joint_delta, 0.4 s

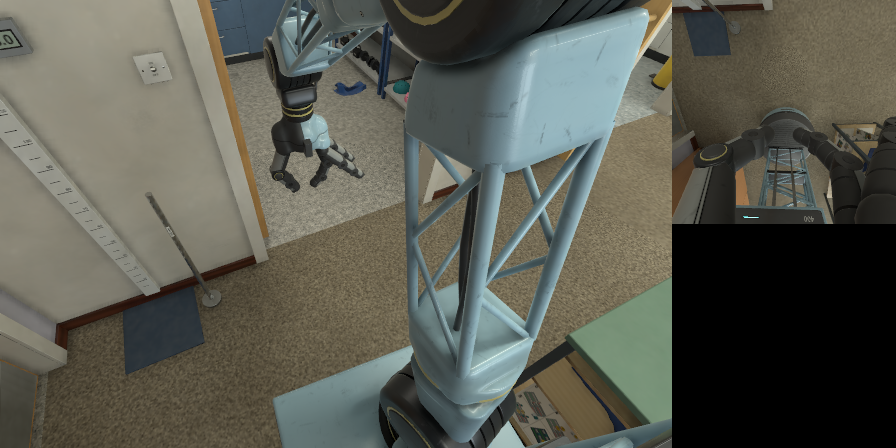R joints -19 9 -15 117 3 54 93, 575 50 1101, 1 0 -100, 0 -100 0, 24, tips 0 -25 176, 30 125 157, 0 22 178, -30 125 157. Torso joints 482. Base. Head -20 50. Camera 12 177 1629, 60 -22 -77, -34 -94 0

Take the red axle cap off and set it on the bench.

R501501500499501501499501t500500500i500500500m500501500r500500500 B570496436
